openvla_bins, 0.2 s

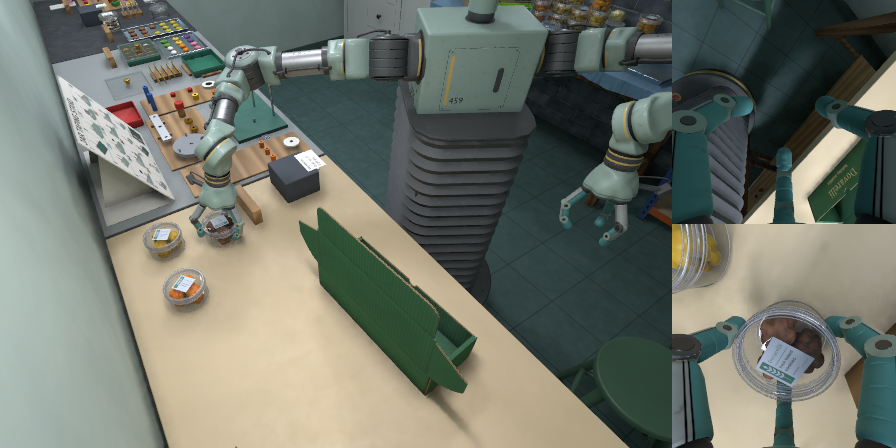R -306 9 1072, -14 75 64, 85 -24 47, 84, tips 0 -49 147, 44 26 147, -43 25 147. L 547 10 870, -2 82 57, 14 56 -81, 70, tips 0 43 145, 37 -21 145, -37 -21 145. Base. Camera 805, -2 -70 -72

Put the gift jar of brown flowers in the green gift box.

128 119 119 128 128 128 124 128 129 128 127 127 128 128 128 128 128 128 128 128 128 128 126 128 128 128 128 128 128 128 128 128 128 128 128
